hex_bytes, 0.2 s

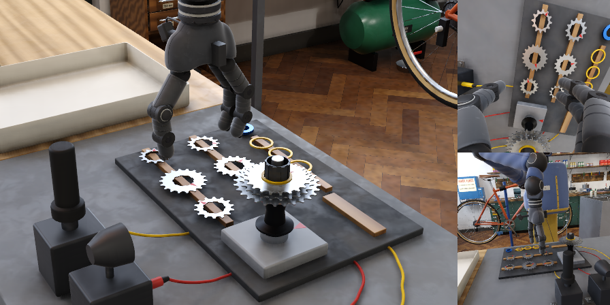R -35 501 998, 1 100 0, 76 -1 65, 101, tips 0 -67 177, 15 57 178, -15 57 178. Camera 630, 0 47 88, 100 -1 0

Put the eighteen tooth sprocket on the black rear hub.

9758119B38117F77B47508008468008007A38008007A2800
